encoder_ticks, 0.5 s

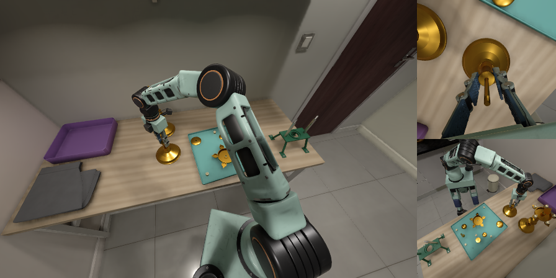R joints -31 58 40 73 -38 63 -84, 391 487 900, 0 -1 -100, -35 -94 1, 30. Torso joints 374. Base. Camera -6 151 1503, 61 13 -78, 21 -98 0
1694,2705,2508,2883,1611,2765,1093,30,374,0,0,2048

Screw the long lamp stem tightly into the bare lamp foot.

1648,2676,2417,2886,1695,2733,1489,0,373,0,0,2048
